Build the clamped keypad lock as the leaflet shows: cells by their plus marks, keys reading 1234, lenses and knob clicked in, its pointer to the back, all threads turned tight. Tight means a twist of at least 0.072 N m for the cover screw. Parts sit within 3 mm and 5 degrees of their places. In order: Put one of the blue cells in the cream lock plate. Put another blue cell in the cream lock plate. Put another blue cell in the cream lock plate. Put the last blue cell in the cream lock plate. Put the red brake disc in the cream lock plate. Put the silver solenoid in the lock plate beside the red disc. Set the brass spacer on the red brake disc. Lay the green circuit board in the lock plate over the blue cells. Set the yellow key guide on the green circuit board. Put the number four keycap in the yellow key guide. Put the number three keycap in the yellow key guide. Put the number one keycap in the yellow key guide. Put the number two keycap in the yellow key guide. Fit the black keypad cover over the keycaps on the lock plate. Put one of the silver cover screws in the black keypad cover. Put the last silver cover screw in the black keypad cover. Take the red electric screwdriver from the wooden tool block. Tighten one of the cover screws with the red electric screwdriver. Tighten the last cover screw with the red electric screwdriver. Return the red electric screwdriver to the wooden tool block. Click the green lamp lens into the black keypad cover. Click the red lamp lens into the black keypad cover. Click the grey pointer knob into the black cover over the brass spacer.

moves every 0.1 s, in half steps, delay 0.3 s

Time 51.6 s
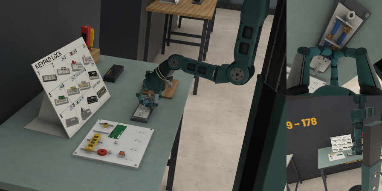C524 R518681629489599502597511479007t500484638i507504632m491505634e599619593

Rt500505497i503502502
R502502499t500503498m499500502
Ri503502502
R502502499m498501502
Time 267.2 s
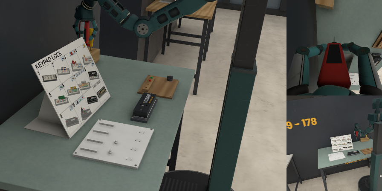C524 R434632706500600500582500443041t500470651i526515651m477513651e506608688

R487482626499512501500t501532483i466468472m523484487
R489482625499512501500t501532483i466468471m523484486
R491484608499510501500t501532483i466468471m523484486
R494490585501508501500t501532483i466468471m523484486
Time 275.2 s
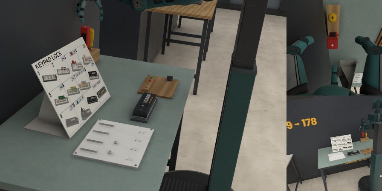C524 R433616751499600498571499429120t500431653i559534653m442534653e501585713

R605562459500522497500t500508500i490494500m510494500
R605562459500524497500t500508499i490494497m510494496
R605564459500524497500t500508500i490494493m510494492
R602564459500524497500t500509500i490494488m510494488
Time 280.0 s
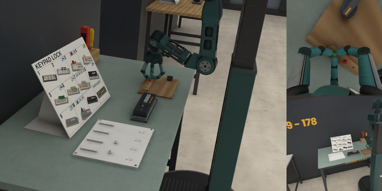C524 R522680714500600500502500400012t500487636i513507636m488507636e582641676

hold
Rt500503498
hold
hold
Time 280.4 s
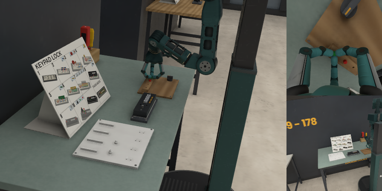C524 R522680714500600500502500400008t500488636i511506636m490506636e582641676

R500492500
R501484499
R500470494500496500500
R498460484500492500500
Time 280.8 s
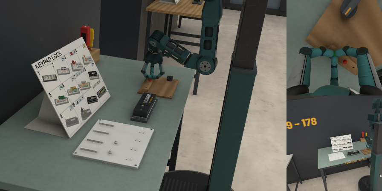C524 R522680714500600500502500400007t500489635i511506636m490506636e582641676

R496466460500480500500
R494480434501468499500
R492488407500452497500
R490492388499442499500
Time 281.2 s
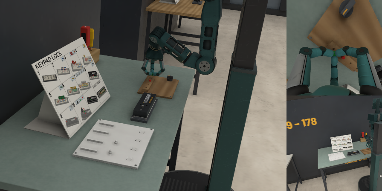C524 R522674712500600500504500400007t500489635i511506636m490506636e581642677

R490494380497434500500
R490494380497432500500
R490494380497432500500
R489494379497434500500
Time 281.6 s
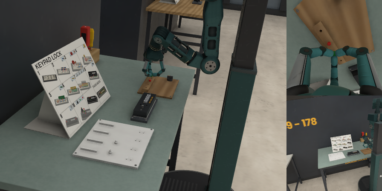C524 R520671694501600501536501407007t500489635i511506636m490506636e586641679

R489496379497436500500
R489496379496440499500
R489494379496444499500
R489494379497448500500
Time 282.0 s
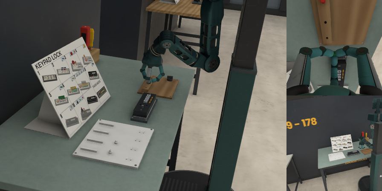C524 R518669669500600502575501434007t500489635i511506636m490506636e584641684

R489494381499454499500t500502499
R489494387499460499500
R491496405497470500500
R493502429497480500500
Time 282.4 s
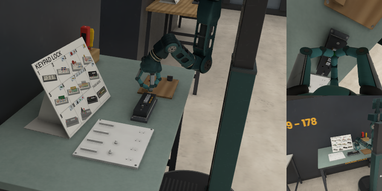C524 R516668644500600501596501470007t500489635i511506636m490506636e574642679

R496516460497488500500
R498528487
R499522499
hold
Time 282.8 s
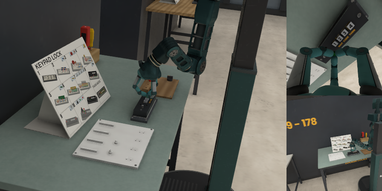C524 R514668624500600501600500493007t500489635i511506636m490506636e567641669

R500500500
hold
Rm504497497
Rm504497497
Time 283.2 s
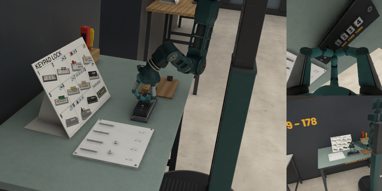C524 R514672622500600500600500495007t500489635i511506636m490506636e567641669

Rm504497497
Rm504497497
Rm504497497
Rm504497497
Rm504497497
R503506497m504497497
R504510493m504497497
R503512491m504497497
R501510493m504497497
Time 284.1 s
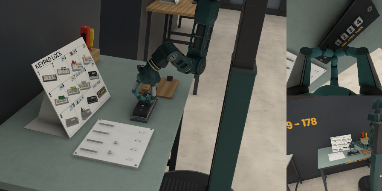C524 R514672622500600500600500495007t500489635i511506636m490506636e567641670

R501512496m504497497
R500514500m504497497
R500510500m504497497
R500504500m504497497
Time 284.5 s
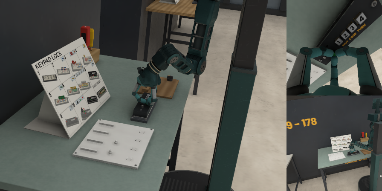C524 R515674620500600500600500495007t500489635i511506636m490506636e567641670

Rm504497497
Rm504497497
hold
hold
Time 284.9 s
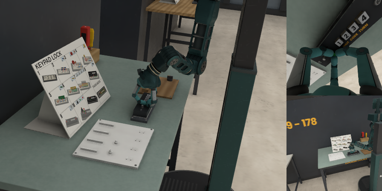C524 R515675620500600500600500495007t500489635i511506636m490506635e568641670

Rt500507496i490493492m510493492
Rt500513491i482489484m518489484
Rt500518486i477486476m523486476
Ri476486476m523486476
R500504500t500518485m523486476
R500506500m524486476
R500510500
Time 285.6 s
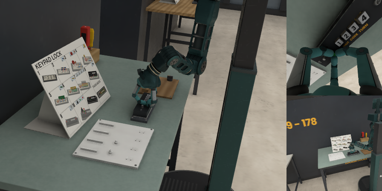C524 R515675620500600500600500495007t500489635i510506636m490506635e568641670

R500516500
R500520500
R500522500
hold
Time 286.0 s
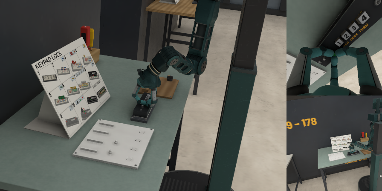C524 R515676620500600500600500495007t500489635i511506636m490506636e568641670

hold
R500518500
R500510500
R501504499
R501500499
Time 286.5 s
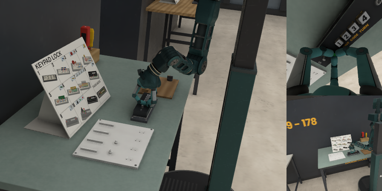C524 R515676620499600499600501495007t500489635i511506635m490506635e568641670

R500498500
hold
hold
hold
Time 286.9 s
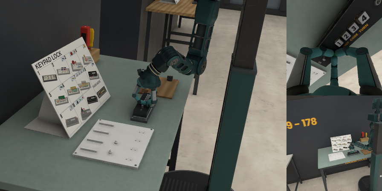C524 R515676620500600500600500495007t500489636i510506636m490506636e568641670

R500498500
R500496500
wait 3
Rt500510492i486492488m514492488
R500496500t500500499i499500500m501500500
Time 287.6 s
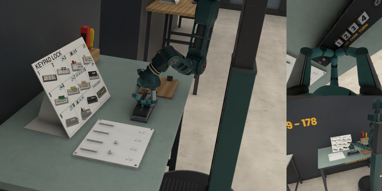C524 R515676620500600500600500495006t500489636i510506637m490506636e568641670

Rt500499500i501500500m499500500
Rt500498500i502501500m498501500
Rt500497500i502501499
Rt500496500i503502500m497502500
Rt500495500i504502500m496503500
hold
